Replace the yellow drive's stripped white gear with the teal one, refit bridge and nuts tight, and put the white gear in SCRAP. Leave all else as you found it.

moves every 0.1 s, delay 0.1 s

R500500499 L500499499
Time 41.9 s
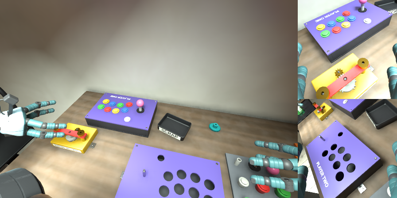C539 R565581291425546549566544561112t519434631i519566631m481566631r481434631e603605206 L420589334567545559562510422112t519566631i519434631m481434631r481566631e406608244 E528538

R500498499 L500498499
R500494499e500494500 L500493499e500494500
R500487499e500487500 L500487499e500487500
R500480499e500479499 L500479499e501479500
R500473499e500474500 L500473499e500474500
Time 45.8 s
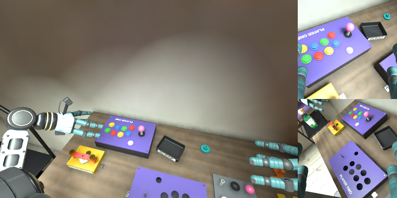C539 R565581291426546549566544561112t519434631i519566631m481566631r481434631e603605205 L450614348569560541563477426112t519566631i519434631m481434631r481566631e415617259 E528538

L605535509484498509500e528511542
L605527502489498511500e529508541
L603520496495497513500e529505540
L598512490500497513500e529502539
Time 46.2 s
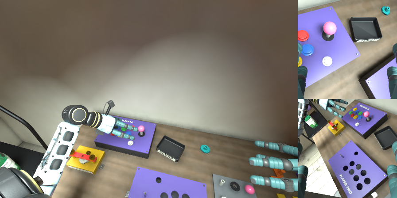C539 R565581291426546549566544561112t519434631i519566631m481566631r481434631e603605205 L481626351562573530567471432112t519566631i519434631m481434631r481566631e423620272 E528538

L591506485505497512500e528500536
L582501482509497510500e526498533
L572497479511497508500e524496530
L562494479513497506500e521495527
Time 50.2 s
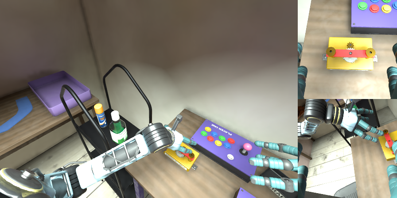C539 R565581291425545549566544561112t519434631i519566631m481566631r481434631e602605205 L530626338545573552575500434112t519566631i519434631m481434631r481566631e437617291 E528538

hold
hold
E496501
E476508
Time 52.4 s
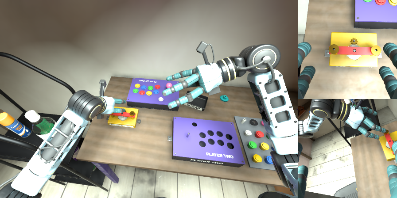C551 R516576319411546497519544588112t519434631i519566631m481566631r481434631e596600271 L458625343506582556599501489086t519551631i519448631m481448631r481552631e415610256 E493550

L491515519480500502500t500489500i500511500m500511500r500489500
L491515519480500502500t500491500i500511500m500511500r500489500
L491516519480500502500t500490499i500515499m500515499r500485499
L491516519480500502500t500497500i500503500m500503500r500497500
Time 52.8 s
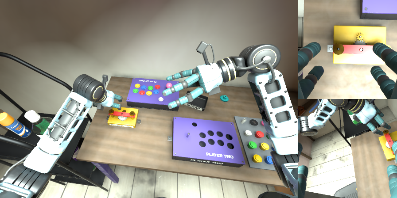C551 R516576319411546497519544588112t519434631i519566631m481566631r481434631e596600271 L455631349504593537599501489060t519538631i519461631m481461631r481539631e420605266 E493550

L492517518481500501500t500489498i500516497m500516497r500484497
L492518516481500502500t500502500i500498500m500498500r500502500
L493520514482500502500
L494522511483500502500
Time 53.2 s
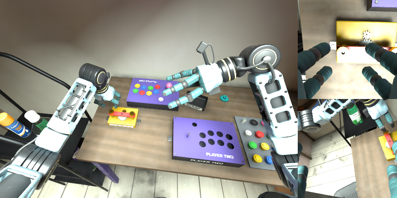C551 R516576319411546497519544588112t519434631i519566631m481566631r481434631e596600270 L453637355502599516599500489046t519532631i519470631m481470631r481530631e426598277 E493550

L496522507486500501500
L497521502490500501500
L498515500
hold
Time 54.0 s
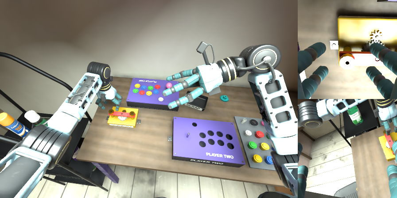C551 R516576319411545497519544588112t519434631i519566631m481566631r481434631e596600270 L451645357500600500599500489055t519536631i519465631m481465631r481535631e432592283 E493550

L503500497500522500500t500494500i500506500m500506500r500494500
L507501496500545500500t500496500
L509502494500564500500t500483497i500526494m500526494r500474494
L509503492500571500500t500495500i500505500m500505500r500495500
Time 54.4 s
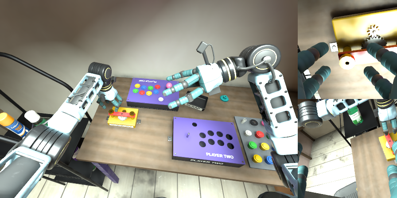C551 R516576319411545497519544588112t519434631i519566631m481566631r481434631e596600270 L453646356500600500589500455039t519529630i519474631m481474631r481526631e432592282 E493550

L507503490500574500500t500496501i500502501m500502501r500498501e489498500
L506503489500575500500t500491499i500513497m500513497r500488497e487498499
L503502488500575500500t500499501i500498501m500498501r500502501
L502502487499576499500
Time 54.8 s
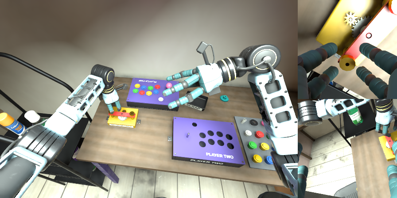C551 R516577319411545497519544588112t519434631i519566631m481566631r481434631e596600270 L455647354499600501530501404020t519520630i519484629m481484629r481516629e427592282 E493550

L500502487499576499500
L497503487499576500500t500502500
L495503488499576500500
L493503489499575500500
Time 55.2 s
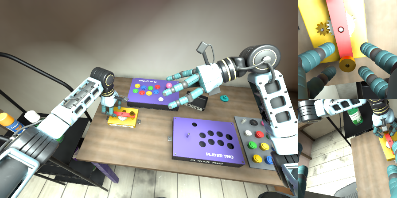C551 R516577319411545497519544588112t519434631i519566631m481566631r481434631e596600270 L455648350500600500450500413032t519524631i519476631m481476631r481524631e422592280 E493550

L490503490499575500500
L489502492500576500500
L488502495500576500500
L488502497500576500500
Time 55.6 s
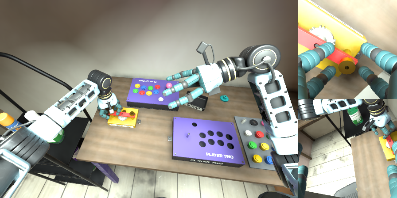C551 R516577319411545497519544588112t519434631i519566631m481566631r481434631e596600270 L452649348500600501403500477032t519524631i519476631m481476631r481524631e417590279 E493550

L488503499499575500500
L488503502499576500500
L488503505499576500500
L490503506500576500500
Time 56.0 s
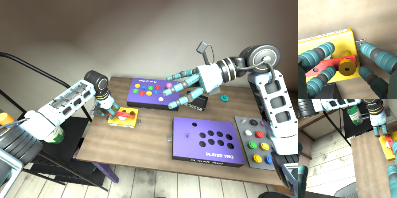C551 R516577319411545497519544588112t519434631i519566631m481566631r481434631e596600270 L448650348500600500416500555033t519524631i519476631m481476631r481524631e414587280 E493550

L492502508500576500500
L494502509500576500500
L497502510500576500500e507487511
L499502510500572500500t500495500i500505500m500505500r500495500
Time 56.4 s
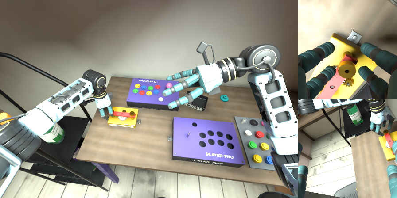C551 R516577319411546497519544588112t519434631i519566631m481566631r481434631e596600270 L447651351500600499483501598033t519524631i519476631m481476631r481524631e415584282 E493550

L499501508501552500500
L499500503501525500500t500495500i500505500m500505500r500494500
L499500497501489500500t500495499i500507498m500507498r500493498
L499499492500459500500t500487494i500521491m500522491r500479491
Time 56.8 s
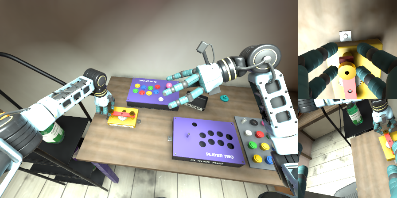C551 R516576319411545497519544588112t519434631i519566631m481566631r481434631e596600270 L446651353500600500521500598021t519518631i519482631m481480631r481520631e416582284 E493550

L500499488500439500500t500479490i500531483m500533482r500467482
L502499487500429500500t500485493i500524487m500531484r500469484
L504499488500426500500t500509505i500486506m500501501r500499501
L507499489500425500500t500510505
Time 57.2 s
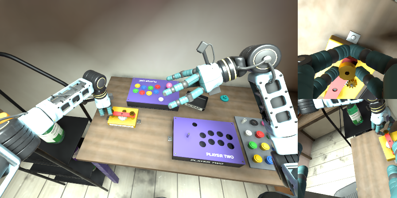C551 R516576319411545497519544588112t519434631i519566631m481566631r481434631e596600270 L447651350499600500454500589000t519509627i519496625m481482631r481519631e414585281 E493550

L509499491500424500500
L510500492500424500500
L511500495500424500500t500501500m500504499r500496499e508508498
L511500497500424500500r500495499
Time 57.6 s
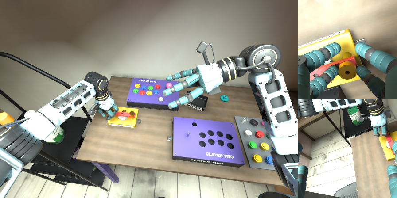C551 R516576319411546497519544588112t519434631i519566631m481566631r481434631e596600270 L450651348500600500404500528018t519517631i519483631m481481632r481520632e415589280 E493550

L511499499500424500500m500504499
L511499501500424500500
L510499504500424500500m500505498r500495498
L509499506501424500500
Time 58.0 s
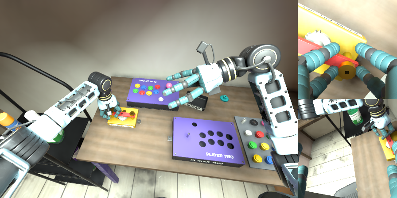C551 R516576319411545497519544588112t519434631i519566631m481566631r481434631e596600270 L453651348500600499414500449019t519517631i519483631m481481632r481519632e419591280 E493550

L507499508501424500500m500506498r500495498
L505499509501424500500
L503499510500424500500m500506498r500494498
L501499510500425500500
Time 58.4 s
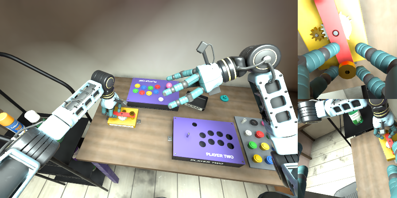C551 R516576319411545497519544588112t519434631i519566631m481566631r481434631e596600270 L455651351500600500479500402019t519517631i519483631m481481631r481519632e426593281 E493550

L498499510500425500500m500507498e516496506
L496499510501425501500r500493498e514495506
L494499509501424501500m500507498
L492499507501424501500m500507498
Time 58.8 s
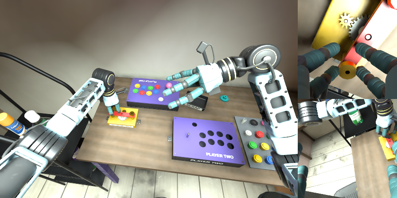C551 R516577319411545497519544588112t519434631i519566631m481566631r481434631e596600270 L455651355500600499556500417019t519517631i519483631m481481631r481519632e430592282 E493550

L490499506501424500500r500492497
L489499504500424500500m500508498
L488499501500425500500r500491497
L488499499500425501500
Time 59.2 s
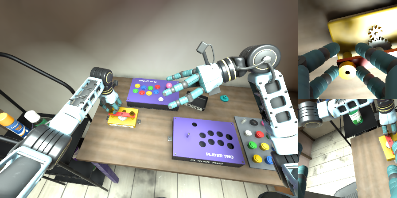C551 R516577319411545497519544588112t519434631i519566631m481566631r481434631e596600270 L452651357500600500599500484019t519517631i519483631m481482631r481519631e433592282 E493550

L488499497500425501500
L489499494500424501500m500508497r500490497
L490499492500424500500e500510492
L491499491500428500500t500506500i500494500m500502497r500497497e500511492
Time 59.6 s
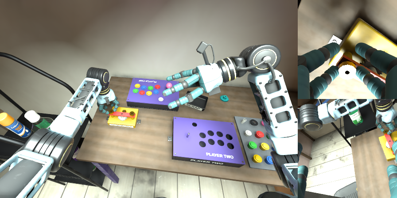C551 R516577319411545497519544588112t519434631i519566631m481566631r481434631e596600270 L448651356500600500579500561019t519517631i519483631m481481631r481518631e434595280 E493550

L493499492500446500500t500507500i500493500m500501497r500499497e500508494
L496499494500467501500m500500498r500500498
L498499497500484501500m500500499r500500499
Lm500499500r500500499
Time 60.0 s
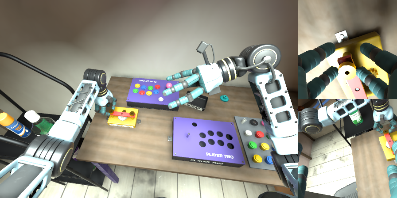C551 R516576319411545497519544588112t519434631i519566631m481566631r481434631e596600270 L447651354500600500543500590032t519524631i519476631m481480630r481520630e434597278 E493550

Lm500499500r500501500
Lm500498500
Lr500502501
Lm500498501r500503501
Lm500498501r500503501
L500499498500501500500r500502501
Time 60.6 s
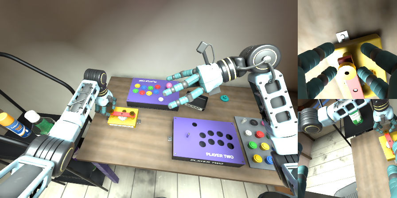C551 R516576319411545497519544588112t519434631i519566631m481566631r481434631e596600270 L447651354500600500541500591033t519524631i519476631m481477630r481523630e434597279 E493550

L500499499500506500500
L502500502500525500500
L504500505500546500500
L506499506500563499500
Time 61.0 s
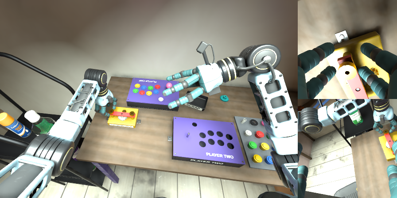C551 R516576319411545497519544588112t519434631i519566631m481566631r481434631e596600270 L447651355499600500559501581033t519524631i519476631m481476631r481524631e434596280 E493550

L508499505500571499500
L509499504500574499500
L511499502501575500500
L511499499501576500500
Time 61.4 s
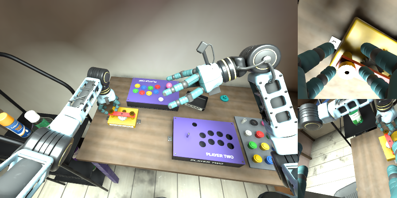C551 R516576319411545497519544588112t519434631i519566631m481566631r481434631e596600270 L450651357500600500599500517033t519524631i519476631m481476631r481524631e433593282 E493550

L511499497500576499500e495494503
L510499494500576499500e493495503
L509499493500576499500e492496501
L508500490500576500500e490499499
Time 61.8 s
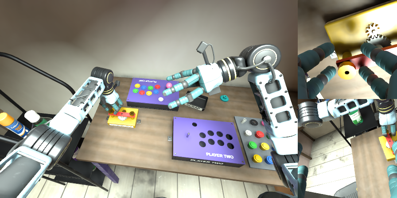C551 R516577319411545497519544588112t519434631i519566631m481566631r481434631e596600270 L454651356500600500579500439033t519524631i519476631m481476631r481524631e431592282 E493550

L507500489500576500500
L504500487499575500500
L502499487499575500500
L499499486499575500500
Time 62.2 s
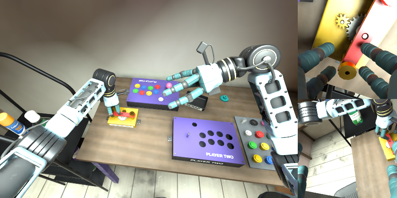C551 R516577319411545497519544588112t519434631i519566631m481566631r481434631e596600270 L455651353499600500510500401033t519524631i519476631m481476631r481524631e427592281 E493550

L497499487499576499500
L494500487499576499500
L492500489499576500500
L491500490500576500500
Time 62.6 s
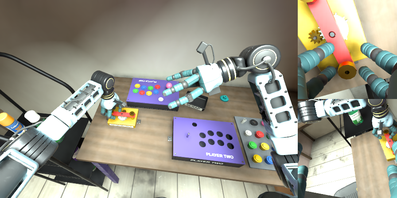C551 R516577319411545497519544588112t519434631i519566631m481566631r481434631e596600270 L454651349500600500435500424033t519524631i519476631m481476631r481524631e421592280 E493550

L490499492500576500500
L488499495500576500500
L488499497499576500500
L488499500499576500500e489487504
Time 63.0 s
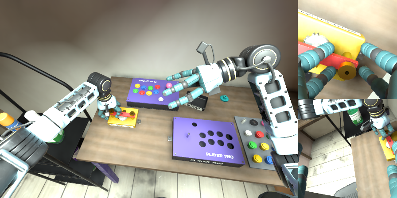C551 R516577319411545497519544588112t519434631i519566631m481566631r481434631e596600270 L451651348500600500400500496033t519524631i519476631m481476631r481524631e416590279 E493550

L488500502499576500500e492486506
L489499505500575500500
L490499506500575500500
L492499508500576500500
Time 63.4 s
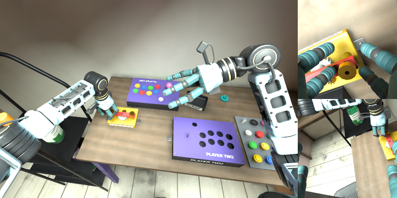C551 R516576319411545497519544588112t519434631i519566631m481566631r481434631e596600270 L448651349500600500429500570033t519524631i519476631m481476631r481524631e414586281 E493550

L494499509500576500500
L496499510500576500500
L498499510500572500500t500495500i500505500m500504500r500495500
L499499507500552500500
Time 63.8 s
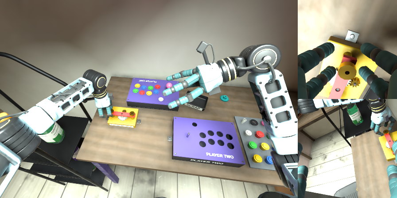C551 R516576319411546497519544588112t519434631i519566631m481566631r481434631e596600270 L446651352500600499502501600031t519523631i519477631m481477631r481523631e416583283 E493550

L500499503501526500500t500495500m500504500r500495500
L500499497501489500500t500496500i500504500m500504500r500496500
L500499492501459500500t500492497i500512496m500512496r500487496
L501499488500439500500t500483492i500527487m500528487r500472486
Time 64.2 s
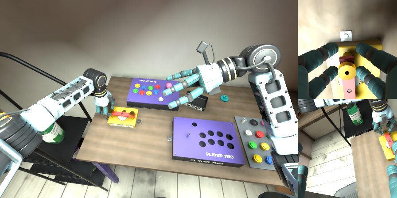C551 R516576319411545497519544588112t519434631i519566631m481566631r481434631e596600270 L446651353500600500508500600017t519516630i519484630m481481631r481519631e416583283 E493550

L502499487500430500500t500478488i500533480m500535479r500464478e494507493
L504499488500426500500t500488494i500519489m500529485r500470484
L506499489500425500500t500510505i500486506m500500501r500500501
L508499490500424500500t500511505i500485507m500500502
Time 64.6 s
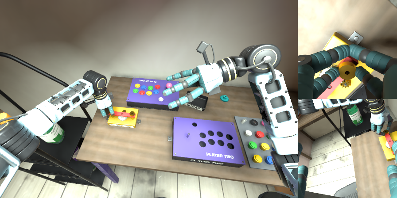C551 R516576319411545497519544588112t519434631i519566631m481566631r481434631e596600270 L448651349499600500437500578000t519509627i519496625m481482630r481518631e414586281 E493550

L509499492500424499500
L511500495500425499500r500498500
L511500497500425500500m500503500r500497500
L512500499500425500500i500499500r500496499
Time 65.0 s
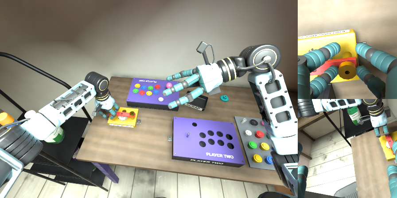C551 R516576319411546497519544588112t519434631i519566631m481566631r481434631e596600270 L451651348500600500400500508019t519518631i519483631m481480632r481520632e416589280 E493550

L511500501500424500500t500499500m500504499
L510500504500424500500m500505499r500495499
L509500506500424500500m500505498r500495498e518503504
L507499507500424500500r500494498
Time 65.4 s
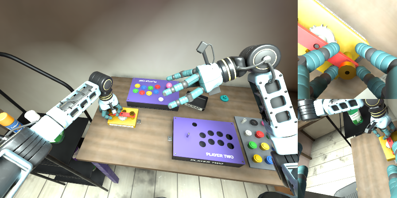C551 R516576319411545497519544588112t519434631i519566631m481566631r481434631e596600270 L454651349500600500426500433019t519517631i519482631m481480632r481520632e421592280 E493550

L505499509500424500500m500506498
L503499510500425500500m500506498r500494498
L501499510501425500500m500507498
L499499510501425500500r500493498
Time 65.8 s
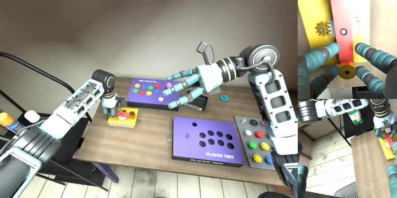C551 R516576319411545497519544588112t519434631i519566631m481566631r481434631e596600270 L455651352500600499498499400019t519517631i519482631m481481632r481519632e427592281 E493550

L496499510501424501500m500507497
L494499509500424500500m500508497
L492499507500424500500r500492497
L490499505501425500500
